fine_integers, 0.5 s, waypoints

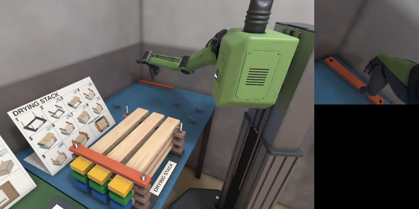R 394 -718 88, -9 -14 -99, -29 -94 16, 43, tips 15 18 125, 24 76 126, 6 76 125, -10 40 66. Base. Camera 314 626 609, 3 -87 -50, -100 -5 3
39427,-71837,8812,29507,-4459,-1085,4343,1463,1772,12453,2362,7637,12573,647,7593,12545,-988,4014,6604,0,0,0

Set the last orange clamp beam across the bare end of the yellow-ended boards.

39297,-74218,9658,29789,-5982,-319,4341,1496,1796,12445,2359,7644,12570,643,7600,12542,-998,4026,6652,21,0,-2
